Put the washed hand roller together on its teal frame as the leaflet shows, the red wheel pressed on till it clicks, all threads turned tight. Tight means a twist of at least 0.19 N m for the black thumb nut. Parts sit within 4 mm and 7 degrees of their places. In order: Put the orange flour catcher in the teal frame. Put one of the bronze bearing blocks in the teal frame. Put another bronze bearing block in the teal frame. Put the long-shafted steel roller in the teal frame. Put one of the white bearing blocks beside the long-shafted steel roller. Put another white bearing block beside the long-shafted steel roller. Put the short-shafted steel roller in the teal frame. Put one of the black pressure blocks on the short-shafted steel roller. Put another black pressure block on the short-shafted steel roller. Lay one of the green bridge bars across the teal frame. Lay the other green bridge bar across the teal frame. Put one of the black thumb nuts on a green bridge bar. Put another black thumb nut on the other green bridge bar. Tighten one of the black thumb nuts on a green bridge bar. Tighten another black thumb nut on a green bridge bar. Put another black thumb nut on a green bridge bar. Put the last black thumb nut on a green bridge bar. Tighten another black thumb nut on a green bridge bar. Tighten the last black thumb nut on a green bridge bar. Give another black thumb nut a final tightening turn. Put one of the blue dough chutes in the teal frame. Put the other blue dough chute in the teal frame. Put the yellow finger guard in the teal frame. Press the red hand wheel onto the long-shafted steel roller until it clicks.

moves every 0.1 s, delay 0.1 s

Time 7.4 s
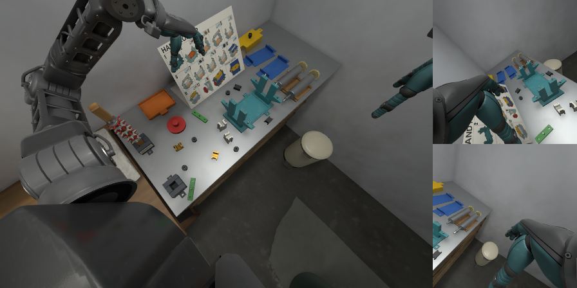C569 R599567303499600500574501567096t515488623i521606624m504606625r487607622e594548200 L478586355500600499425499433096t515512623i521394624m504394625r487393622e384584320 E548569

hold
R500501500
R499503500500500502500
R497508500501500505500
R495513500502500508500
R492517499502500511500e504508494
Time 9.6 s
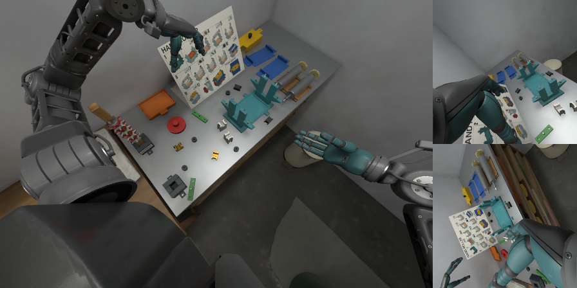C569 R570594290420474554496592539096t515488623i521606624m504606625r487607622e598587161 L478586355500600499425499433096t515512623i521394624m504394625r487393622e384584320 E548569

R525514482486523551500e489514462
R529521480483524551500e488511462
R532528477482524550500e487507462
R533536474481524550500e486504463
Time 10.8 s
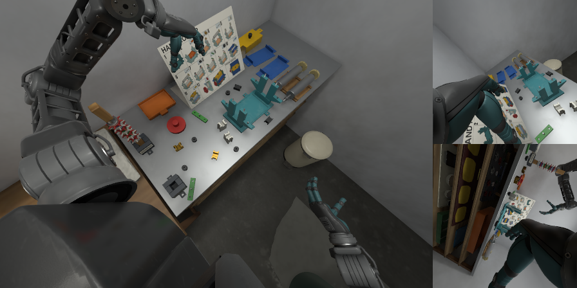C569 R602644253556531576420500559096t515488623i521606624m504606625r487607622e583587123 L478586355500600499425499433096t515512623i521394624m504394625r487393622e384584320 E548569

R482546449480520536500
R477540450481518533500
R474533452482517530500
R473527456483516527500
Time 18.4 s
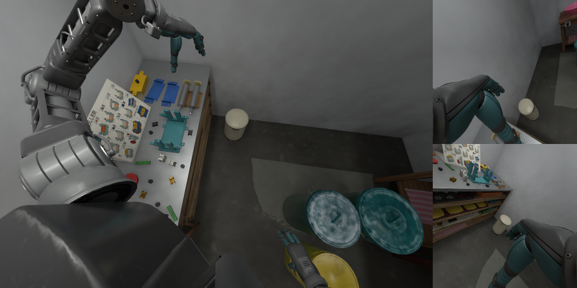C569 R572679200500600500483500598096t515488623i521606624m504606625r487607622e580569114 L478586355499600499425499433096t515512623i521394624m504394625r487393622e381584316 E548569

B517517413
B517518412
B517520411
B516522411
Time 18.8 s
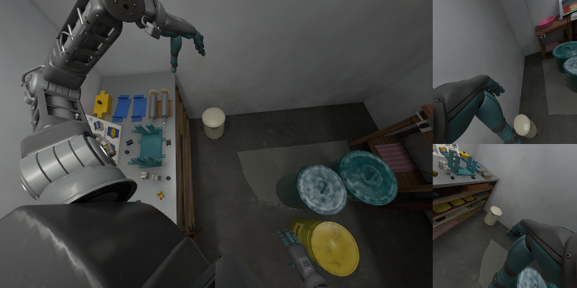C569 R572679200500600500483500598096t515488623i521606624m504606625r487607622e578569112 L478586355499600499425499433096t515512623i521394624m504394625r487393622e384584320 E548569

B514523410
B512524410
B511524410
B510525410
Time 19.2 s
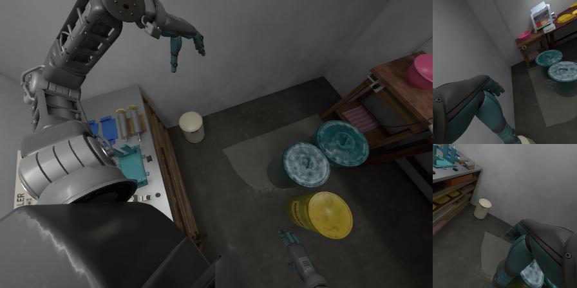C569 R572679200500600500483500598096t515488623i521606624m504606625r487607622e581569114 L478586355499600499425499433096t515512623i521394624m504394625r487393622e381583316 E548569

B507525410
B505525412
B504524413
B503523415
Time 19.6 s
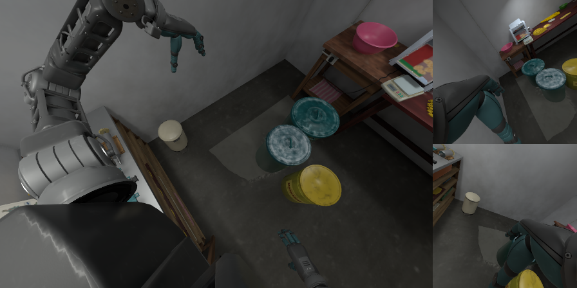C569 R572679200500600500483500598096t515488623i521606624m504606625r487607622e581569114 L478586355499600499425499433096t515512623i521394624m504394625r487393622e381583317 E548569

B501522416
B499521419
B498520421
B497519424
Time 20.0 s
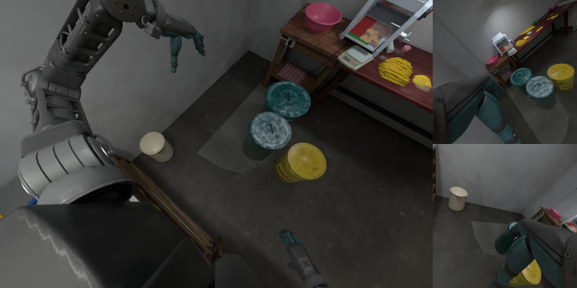C569 R572679200500600500483500598096t515488623i521606624m504606625r487607622e581569114 L478586355499600499425499433096t515512623i521394624m504394625r487393622e382583317 E548569

B496517426
B496515429
B496514433
B495512436
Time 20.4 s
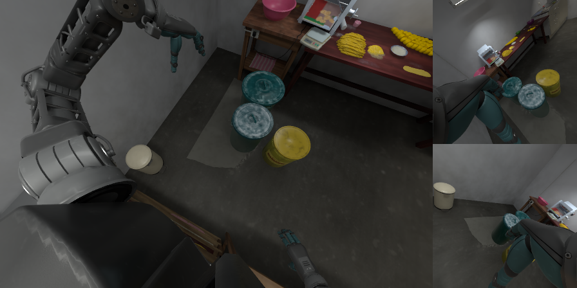C569 R572679200500600500483500598096t515488623i521606624m504606625r487607622e581569114 L478586355499600499425499433096t515512623i521394624m504394625r487393622e382584318 E548569

B495510440
B495509444
B496508448
B496507452
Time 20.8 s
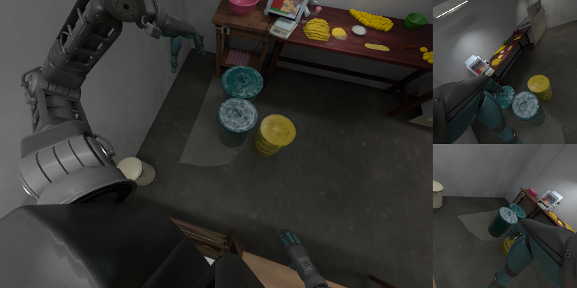C569 R572679200500600500483500598096t515488623i521606624m504606625r487607622e580569113 L478586355500600499425499433096t515512623i521394624m504394625r487393622e382584318 E548569

B496506457
B496505461
B497504466
B498503471
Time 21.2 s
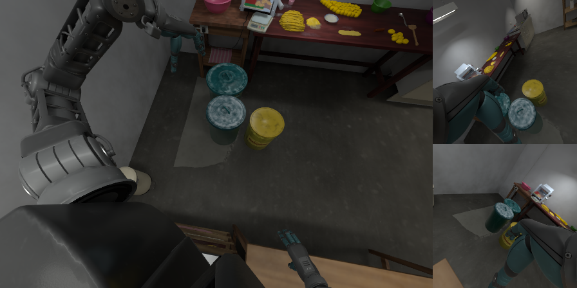C569 R572679200500600500483500598096t515488623i521606624m504606625r487607622e579569113 L478586355500600499425499433096t515512623i521394624m504394625r487393622e383584319 E548569

B498502476
B498502480
B499502485
B499501490
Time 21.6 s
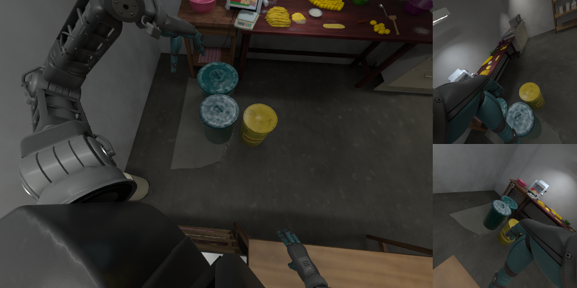C569 R572679200500600500483500598096t515488623i521606624m504606625r487607622e578569112 L478586355500600499425499433096t515512623i521394624m504394625r487393622e384584320 E548569

hold
B500500497
B500500495
B499501490
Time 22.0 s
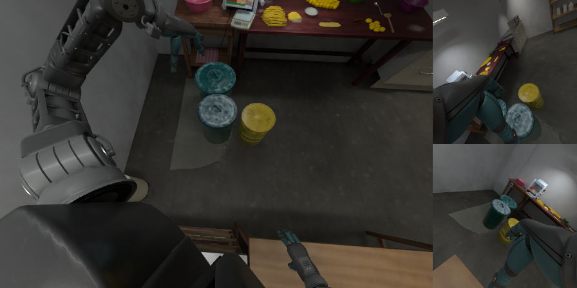C569 R572679200500600500483500598096t515488623i521606624m504606625r487607622e578569112 L478586355500600499425499433096t515512623i521394624m504394625r487393622e384584320 E548569

B499502484
B498502479
B498502474
B497502469
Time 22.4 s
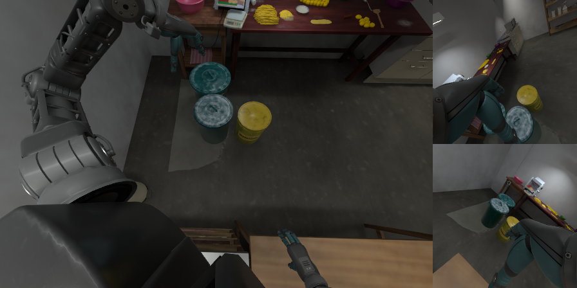C569 R572679200500600500483500598096t515488623i521606624m504606625r487607622e579569112 L478586355500600499425499433096t515512623i521394624m504394625r487393622e383584319 E548569

B496503465
B496504460
B495505456
B494504451
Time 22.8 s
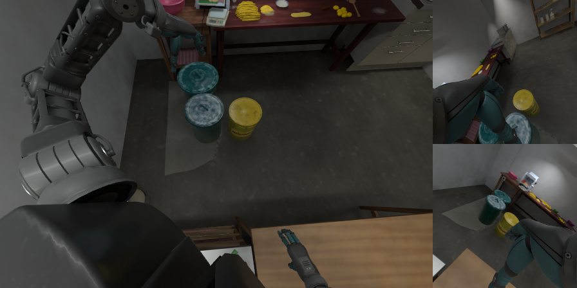C569 R572679200500600500483500598096t515488623i521606624m504606625r487607622e580569113 L478586355500600499425499433096t515512623i521394624m504394625r487393622e383584319 E548569

B493505447
B492506443
B490506440
B489506436
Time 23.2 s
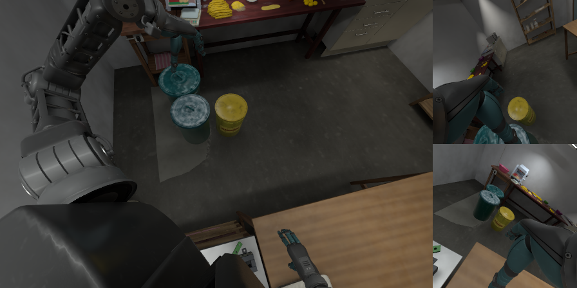C569 R572679200500600500483500598096t515488623i521606624m504606625r487607622e580569114 L478586355500600499425499433096t515512623i521394624m504394625r487393622e382584318 E548569

B488506432
B486506429
B484506426
B482505424
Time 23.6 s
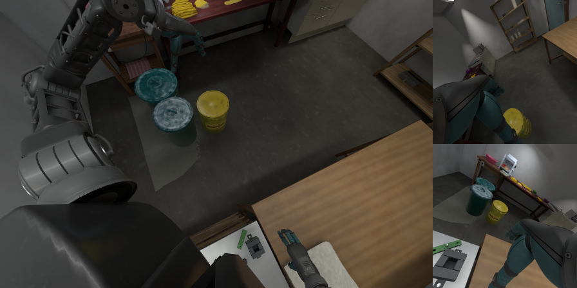C569 R572679200500600500483500598096t515488623i521606624m504606625r487607622e578569112 L478586355500600499425499433096t515512623i521394624m504394625r487393622e384584320 E548569

B481505421
B480504419
B478503416
B477502414
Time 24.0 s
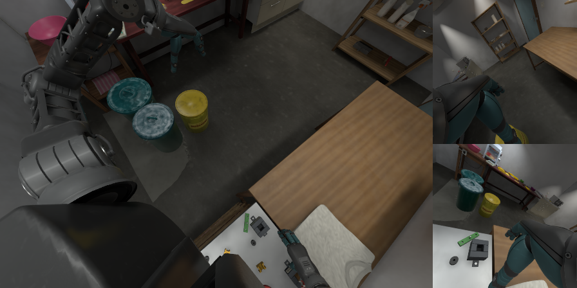C569 R572679200500600500483500598096t515488623i521606624m504606625r487607622e581569115 L478586355499600499425499433096t515512623i521394624m504394625r487393622e382584318 E548569

B476501413
B475499412
B475497411
B474495410
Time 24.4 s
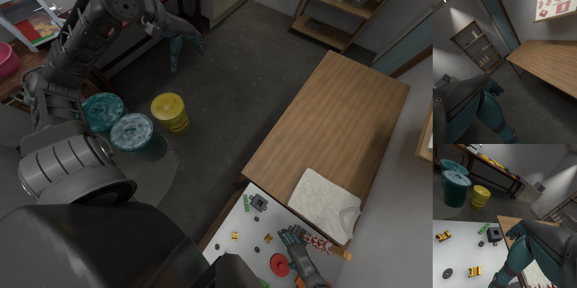C569 R572679200500600500483500598096t515488623i521606624m504606625r487607622e581569116 L478586355499600499425499433096t515512623i521394624m504394625r487393622e381583319 E548569

B474493410
B475492410
B476491410
B477489410
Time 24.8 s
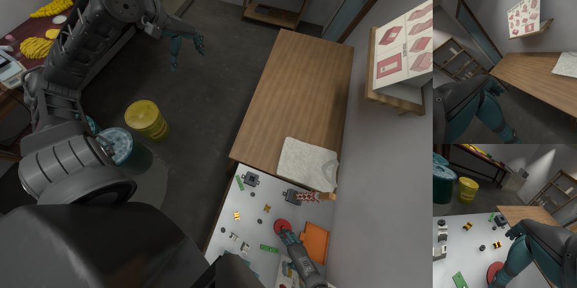C569 R572679200500600500483500598096t515488623i521606624m504606625r487607622e581569116 L478586355499600499425499433096t515512623i521394624m504394625r487393622e381583319 E548569

B478487411
B479487412
B480486414
B482485415
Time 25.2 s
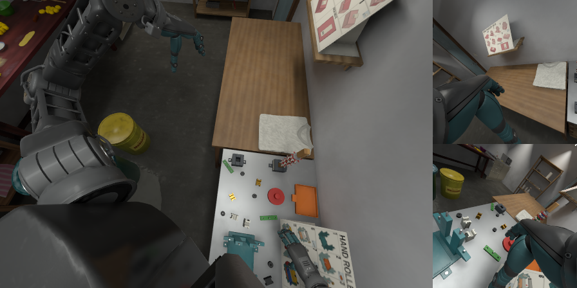C569 R572679200500600500483500598096t515488623i521606624m504606625r487607622e578569111 L478586355499600499425499433096t515512623i521394624m504394625r487393622e384583320 E548569

B484484417
B486485418
B488485421
B490485423
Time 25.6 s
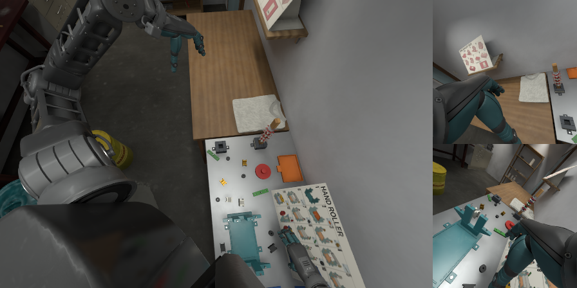C569 R572679200500600500483500598096t515488623i521606624m504606625r487607622e580569116 L478586355499600499425499433096t515512623i521394624m504394625r487393622e381583319 E548569

B491486427
B492487430
B494488433
B495488436
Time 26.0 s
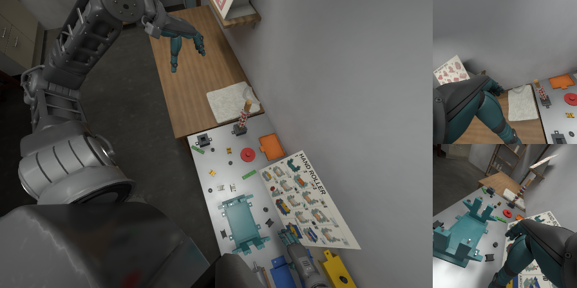C569 R572679200500600500483500598096t515488623i521606624m504606625r487607622e580569115 L478586355499600499425499433096t515512623i521394624m504394625r487393622e381583319 E548569

B496489439
B497490443
B498492448
B498493452
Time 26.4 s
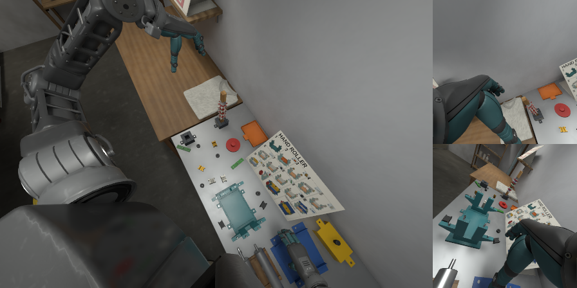C569 R572679200500600500483500598096t515488623i521606624m504606625r487607622e579569114 L478586355500600499425499433096t515512623i521394624m504394625r487393622e382584319 E548569

B499494456
B499494461
B499495466
B500496470
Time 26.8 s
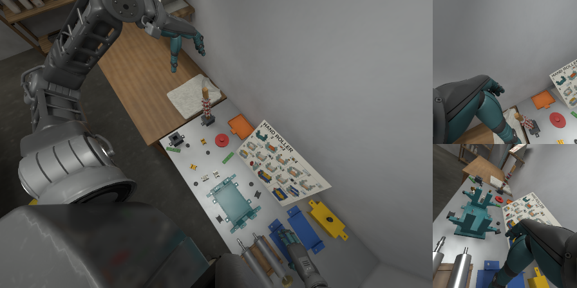C569 R572679200500600500483500598096t515488623i521606624m504606625r487607622e579569113 L478586355500600499425499433096t515512623i521394624m504394625r487393622e383584319 E548569

B500497475
B500498480
B500498485
B500499489
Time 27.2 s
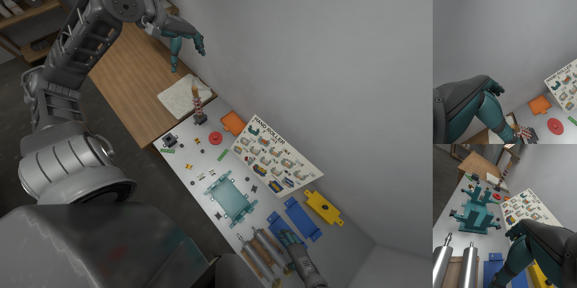C569 R572679200500600500483500598096t515488623i521606624m504606625r487607622e578569112 L478586355500600499425499433096t515512623i521394624m504394625r487393622e383584320 E548569

hold
hold
hold
hold
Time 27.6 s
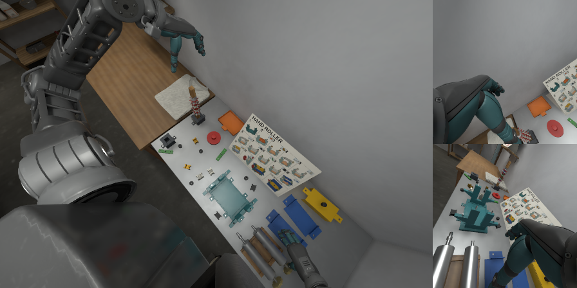C569 R572679200500600500483500598096t515488623i521606624m504606625r487607622e578569111 L478586355500600499425499433096t515512623i521394624m504394625r487393622e384584320 E548569

hold
E490500
E466500
E432499
E399499
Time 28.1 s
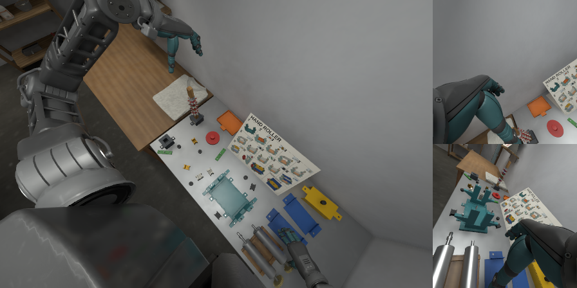C569 R574679203500600500479500598096t515488623i521606624m504606625r487607622e582569115 L473586354500600499428499431096t515512623i521394624m504394625r487393622e381584316 E546569

E377498
E369498
E378498
E403499
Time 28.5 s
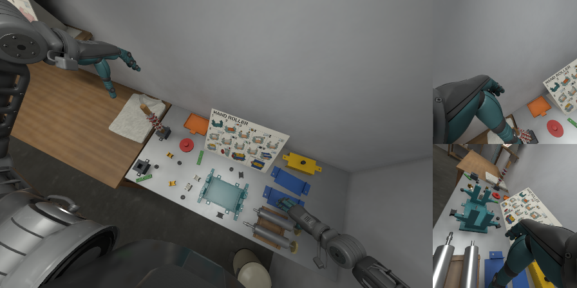C569 R580679244500600500433500574096t515488623i521606624m504606625r487607622e632569172 L417586324500600499473499404096t515512623i521394624m504394625r487393622e357584244 E516569

E440500
hold
hold
hold
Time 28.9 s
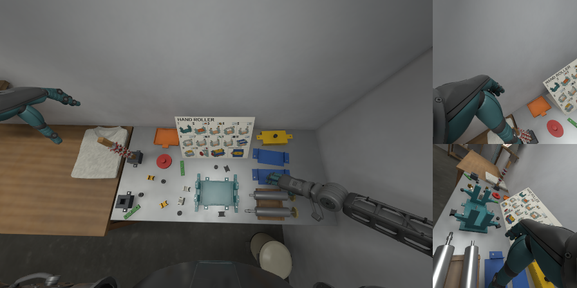C569 R575679264500600500416500554096t515488623i521606624m504606625r487607622e644569208 L397586299500600499499499400096t515512623i521394624m504394625r487393622e359584207 E501569

hold
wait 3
L500501501
L499503503500499499500
L498506506500498498500
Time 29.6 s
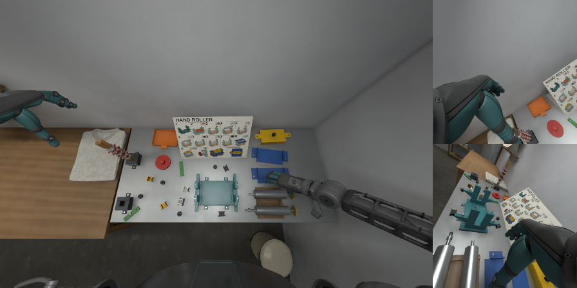C569 R575679265500600500415500553096t515488623i521606624m504606625r487607622e644569210 L396586298500600499500499400096t515512623i521394624m504394625r487393622e360584205 E500569

L496510510500498497500e501505502
L495514513500497497500e502508504
L495517516501496496500e503510504
L495521518501496495500e503510504
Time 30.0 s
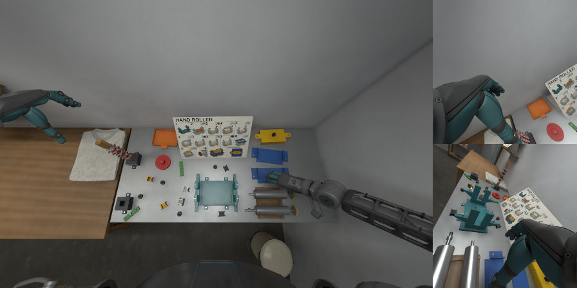C569 R575679265500600500415500553096t515488623i521606624m504606625r487607622e644569210 L395591303505600499504499400096t515512623i521394624m504394625r487393622e360585206 E500569

L494526520501495495500e503511503
L494531523500495495500e504512507
L495535524500495495500e505513508
L496540525500495496500e505514508
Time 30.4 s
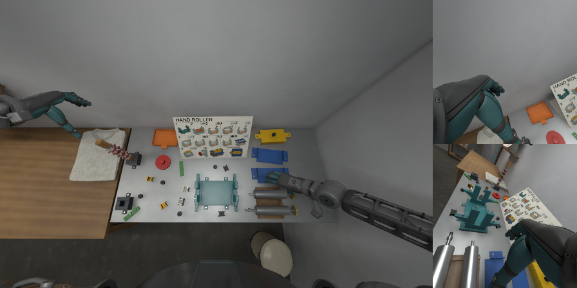C569 R575679265500600500415500553096t515488623i521606624m504606625r487607622e644569210 L393602311512599500511499401096t515512623i521394624m504394625r487393622e361590208 E500569

L498544524501494496500e506514508
L500548524500495497500e506515509
L503552524500496497500e507515511
L505554523500497498500e508515512
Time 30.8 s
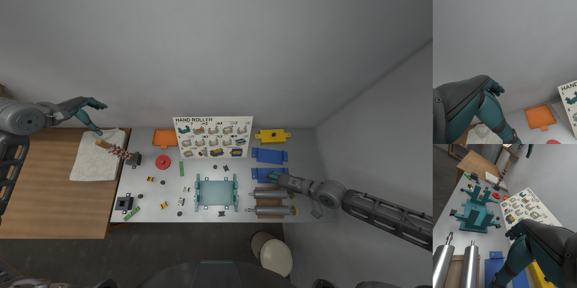C569 R575679265500600500415500553096t515488623i521606624m504606625r487607622e644569210 L392621322517598501518498402096t515512623i521394624m504394625r487393622e364595212 E500569

L508556520500497500500e508514512
L510557517e508513512
L513558515500500501500e509513513
L515557512500501502500e509512514
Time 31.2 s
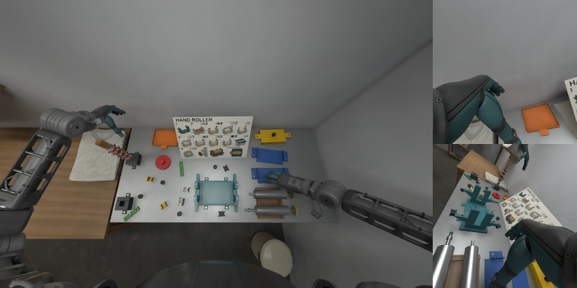C569 R575679265500600500415500553096t515488623i521606624m504606625r487607622e644569210 L396645330518598501521497402096t515512623i521394624m504394625r487393622e367601217 E500569

L516555510500502503500e509510514
L517553507500504504500e509509514
L517550505500505504500e508507514
L518547502501505504500e508507513
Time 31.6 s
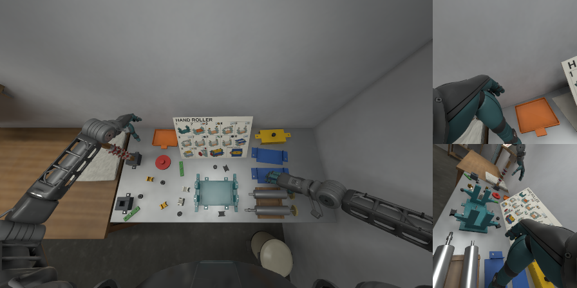C569 R575679265500600500415500553096t515488623i521606624m504606625r487607622e644569210 L402668333513599499517497401096t515512623i521394624m504394625r487393622e371606223 E500569

L516542500501506504500e508506512
L515538499501506505500e507505512
L513534499501506505500e507504512
L512530498501506504500e506503511
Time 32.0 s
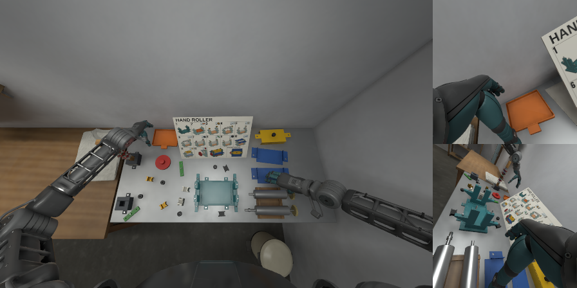C569 R575679265500600500415500553096t515488623i521606624m504606625r487607622e644569210 L409686333507600500509499400096t515512623i521394624m504394625r487393622e374608229 E500569

L510526497500506503500e506502509
L508521497500506503500e505502508
L506517498500505503500e504501506
L505513498501504502500e503502506
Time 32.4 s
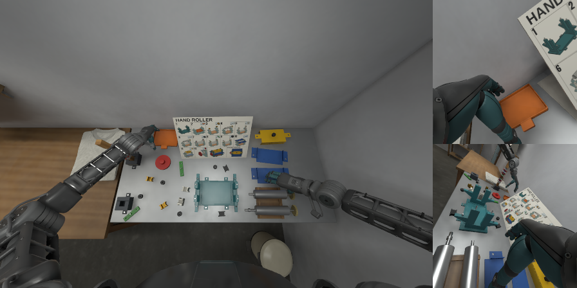C569 R575679265500600500415500553096t515488623i521606624m504606625r487607622e644569210 L413696332502600500500500400096t515512623i521394624m504394625r487393622e377609233 E500569

L504509498e501501503
L501504499500501501500
L500501500
hold
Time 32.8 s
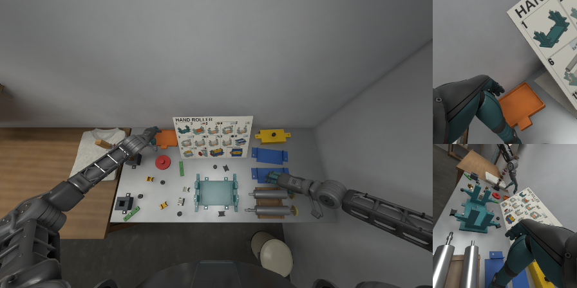C569 R575679265500600500415500553096t515488623i521606624m504606625r487607622e644569209 L414699332500600500497500400096t515512623i521394624m504394625r487393622e377609234 E500569

hold
hold
L500511500t500494501i500506501m500507500r500507500
L500523500t500489501i500512501m500512500r500512500
L501531499t500487501i500514501m500512500r500512500
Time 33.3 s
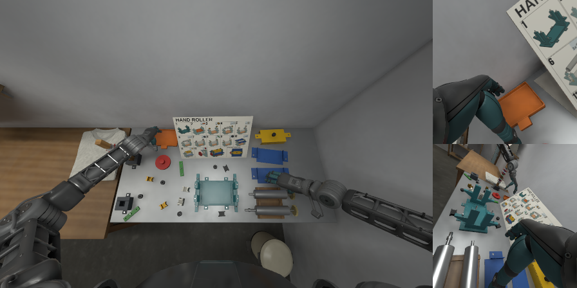C569 R575679265500600500415500553096t515488623i521606624m504606625r487607622e644569209 L414700332500600500497500400096t515511623i521396625m504395625r487395622e378610235 E500569

L501531500t500487500i500512500m500512500r500512500
L501524500t500488500i500511500m500512500r500512500
L502515500500500499500t500488500i500511500m500512500r500512500
L502507500t500488500i500511500m500512500r500512500
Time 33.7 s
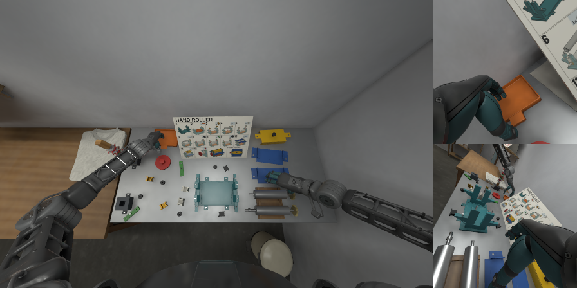C569 R575679265500600500415500553096t515488623i521606624m504606625r487607622e644569210 L414712332500600500497500400066t515494624i521413626m504412625r488412622e384616236 E500569

Lt500494500i500506500m500507500r500507500
Lt501486498i500508499m500504499r500506500
Lt500498500i500504500m500504500r500504500
Lt500498500
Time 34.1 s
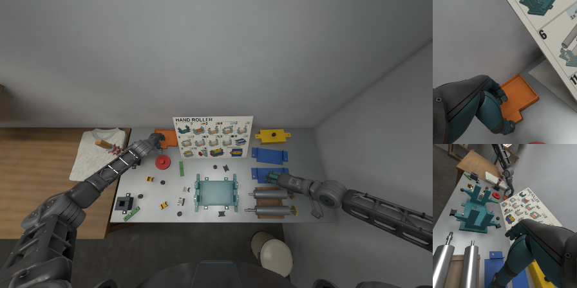C569 R575679265500600500415500553096t515488623i521606624m504606625r487607622e644569210 L415714332501600500497500400043t515482624i521424625m504423625r488423622e385617237 E500569

Lt501483496i500511498m500507499
L499502499t500498500i500502500m500501500
L498514498t499504501i500497500
L497526497t499510502
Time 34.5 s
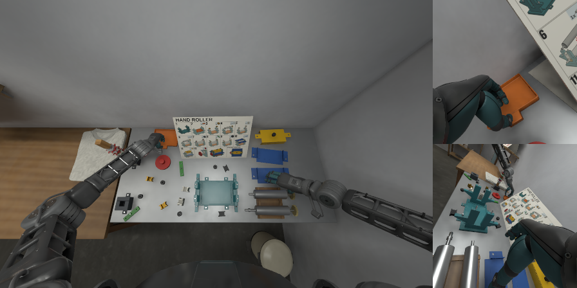C569 R575679265500600500415500553096t515488623i521606624m504606625r487607622e644569210 L415714332501600500497500400024t516470622i521433624m504429625r488426622e385617236 E500569

L499528497
L500522499
L500512500
hold
